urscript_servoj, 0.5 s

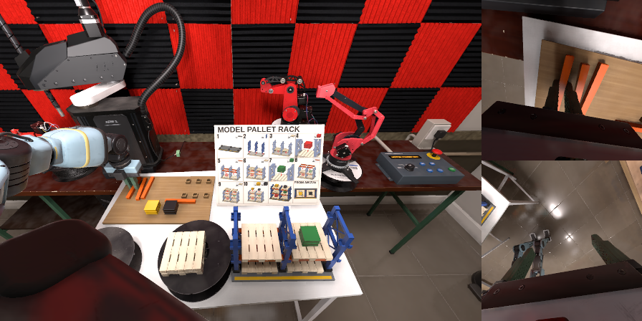R joints 111 87 -66 127 -77 107 -138, 338 -409 313, 0 -1 -100, 0 -100 1, 110. L joints 103 68 -114 54 108 -60 9, 449 665 24, 0 1 -100, 45 -89 -1, 12. Torso joints 431. Base. Head 27 40. Camera 176 38 601, 68 35 -64, 45 -89 0
servoj([1.9379, 1.5165, -1.1486, 2.2221, -1.3464, 1.8690, -2.4040]) # right
rq_move(0) # right
servoj([1.8001, 1.1916, -1.9899, 0.9427, 1.8806, -1.0550, 0.1526]) # left
rq_move(227) # left
set_torso([0.431])
set_base([0.000, 0.000, 0.0000])
set_head([0.4699, 0.6988])

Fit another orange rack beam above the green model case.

servoj([1.9363, 1.5165, -1.1500, 2.2219, -1.3477, 1.8676, -2.4045]) # right
servoj([1.9987, 1.2731, -2.0164, 1.2337, 1.7537, -1.1753, 0.2476]) # left
rq_move(237) # left
set_base([0.000, 0.000, 0.0006])
